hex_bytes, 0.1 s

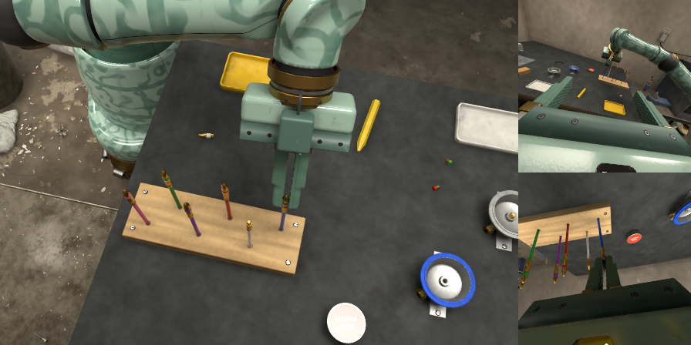R 33 486 185, -8 81 -58, 99 0 -14, 7. L 152 387 624, -18 10 -98, -98 -6 18, 110. Camera 627, 0 92 40, 100 0 0

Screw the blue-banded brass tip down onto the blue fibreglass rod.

7FF7FF8018267FE826F647FF7FE805800800800000
